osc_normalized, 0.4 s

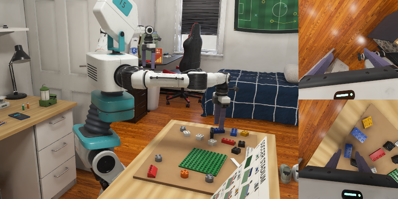R 524 -341 59, 0 0 -100, -33 -94 0, 58. L 477 402 267, 0 0 -100, 0 -100 0, 128. Base. Camera -487 -1431 610, 45 85 -28, 88 -47 1

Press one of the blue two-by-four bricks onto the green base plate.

[-0.006, 0.009, -0.099, 0.000, 0.000, 0.000, 0.25, 0.000, 0.000, 0.000, 0.000, 0.000, 0.000, -1.00, 0.000, 0.000, 0.000]
